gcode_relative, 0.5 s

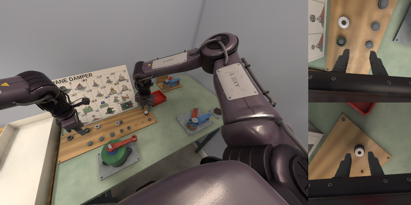R 540 -177 54, 0 0 -100, -70 -72 0, 34. L 519 178 105, 0 0 -100, -99 -17 0, 43. Base. Camera 129 -35 572, 62 -30 -73, -44 -90 0

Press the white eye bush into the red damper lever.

T1 G91 G1 X-1.1 Y0.1 Z-19.0
